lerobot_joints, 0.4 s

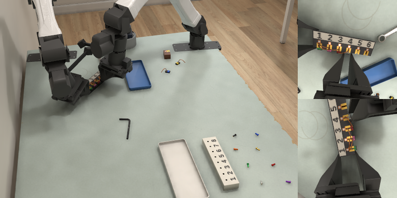R joints 12 35 90 70 74 43, 351 -162 16, -31 22 -92, 55 83 1, 40. L joints 50 38 78 62 80 106, 294 -89 27, -11 -14 -98, -82 57 1, 17. Camera 1439 -38 731, -81 8 -58, 11 99 -2
{"right_j1.pos": 11.6, "right_j2.pos": 35.1, "right_j3.pos": 90.4, "right_j4.pos": 70.2, "right_j5.pos": 73.7, "right_j6.pos": 42.8, "right_grip.pos": 53, "left_j1.pos": 49.9, "left_j2.pos": 37.7, "left_j3.pos": 78.3, "left_j4.pos": 61.9, "left_j5.pos": 80.0, "left_j6.pos": 105.6, "left_grip.pos": 22}

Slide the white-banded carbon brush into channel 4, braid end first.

{"right_j1.pos": 11.6, "right_j2.pos": 35.1, "right_j3.pos": 90.4, "right_j4.pos": 70.2, "right_j5.pos": 73.7, "right_j6.pos": 42.9, "right_grip.pos": 48, "left_j1.pos": 46.6, "left_j2.pos": 34.0, "left_j3.pos": 80.8, "left_j4.pos": 64.7, "left_j5.pos": 80.4, "left_j6.pos": 94.1, "left_grip.pos": 22}
